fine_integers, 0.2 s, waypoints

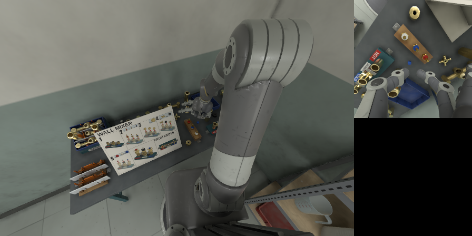R 514 -60 141, 16 2 -99, 48 87 10, 18, tips 0 -22 176, 30 125 157, 0 20 178, -30 125 157. Camera 13 147 818, 59 -8 -80, -13 -99 0
51392,-6035,14139,7589,28946,898,1801,0,-2177,17590,3034,12457,15690,0,1954,17815,-3034,12457,15690

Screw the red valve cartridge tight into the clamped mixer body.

52637,-3285,12806,9511,29084,960,1915,0,-2222,17604,3034,12465,15682,0,2049,17838,-3034,12465,15682
